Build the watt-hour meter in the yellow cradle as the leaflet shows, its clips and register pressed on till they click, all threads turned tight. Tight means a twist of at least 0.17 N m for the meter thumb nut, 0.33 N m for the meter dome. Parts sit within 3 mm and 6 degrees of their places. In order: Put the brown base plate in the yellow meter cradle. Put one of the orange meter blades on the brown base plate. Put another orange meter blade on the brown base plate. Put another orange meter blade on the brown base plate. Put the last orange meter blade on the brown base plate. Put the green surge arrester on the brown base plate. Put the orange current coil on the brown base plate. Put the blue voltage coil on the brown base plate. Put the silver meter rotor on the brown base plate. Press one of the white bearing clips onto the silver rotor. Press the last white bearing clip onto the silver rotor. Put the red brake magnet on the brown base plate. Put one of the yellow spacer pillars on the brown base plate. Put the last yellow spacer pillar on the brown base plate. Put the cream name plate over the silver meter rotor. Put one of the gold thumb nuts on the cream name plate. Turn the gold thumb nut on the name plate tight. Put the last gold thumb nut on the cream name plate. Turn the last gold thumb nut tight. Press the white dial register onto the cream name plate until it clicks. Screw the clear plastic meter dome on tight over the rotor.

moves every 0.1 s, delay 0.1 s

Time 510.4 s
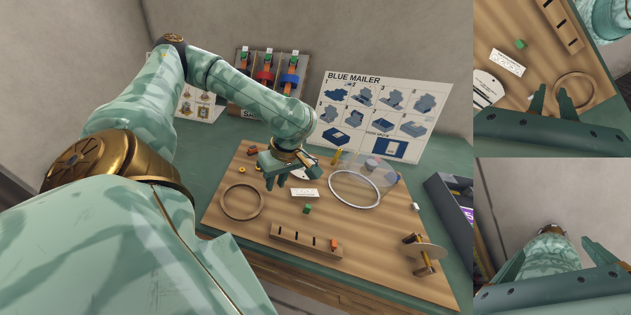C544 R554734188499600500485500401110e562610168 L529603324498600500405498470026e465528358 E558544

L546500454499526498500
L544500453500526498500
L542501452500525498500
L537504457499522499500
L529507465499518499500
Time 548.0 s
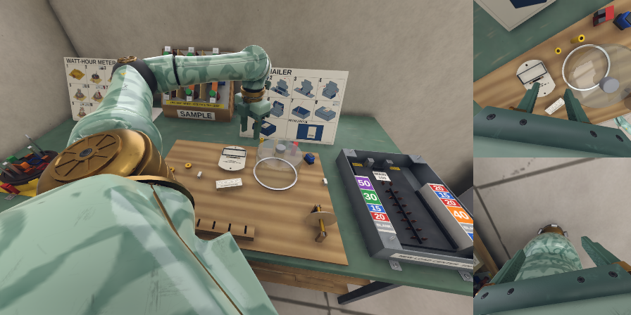C544 R554734188499600500485500401110e562610168 L511592373499600499565500424048e442538354 E558544

L564495501501513499500e561490509
L564502501501513499500
L562508502501512499500
L560517502501511499500
L557523503501511499500
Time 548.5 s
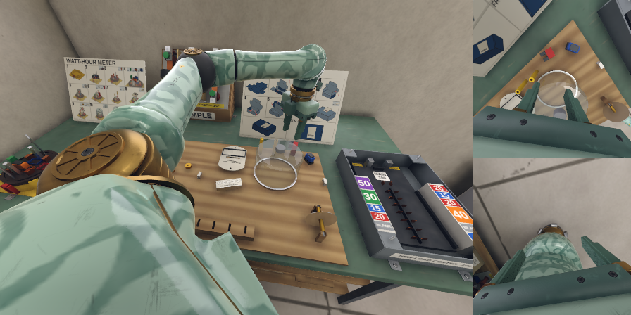C544 R554734188499600500485500401110e562610168 L550592373499600499543499410048e476535358 E558544

L549528502501510499500
L538529502501507499500
L523522502501504499500
L510515502501502499500
L502507503
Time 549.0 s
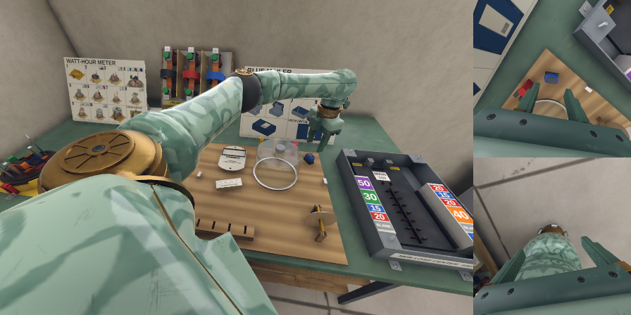C544 R553734188499600500485500401110e562610168 L571606373499600499530499405048e503543350 E558544

hold
hold
hold
hold
L500503500
L500507500
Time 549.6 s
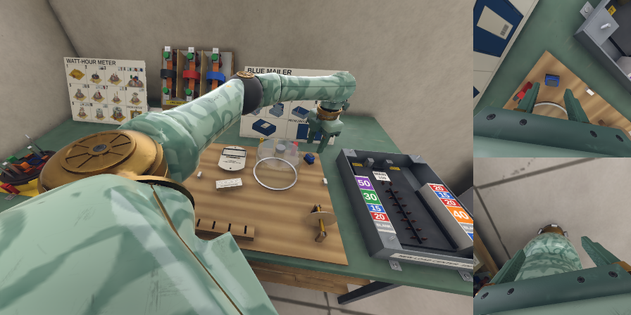C544 R554734188499600500485500401110e562610168 L571607374500600500530500405048e504544349 E558544

L499513500500498500500
L499519500500497500500
L499521499500497500500
L499520499
L499515500501498499500
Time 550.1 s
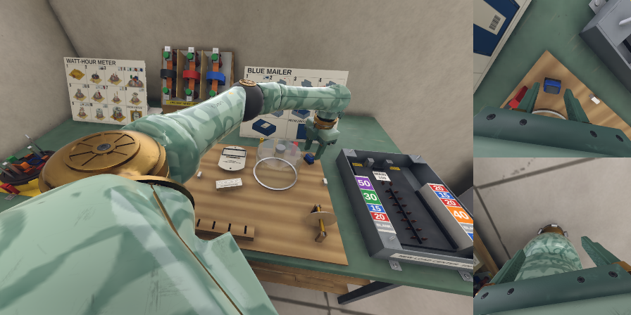C544 R554734188499600500485500401110e562610168 L571615374500600500534500406048e504548349 E558544

L499509500
L499504500500499500500
L500501500
hold
L500499499500500500460
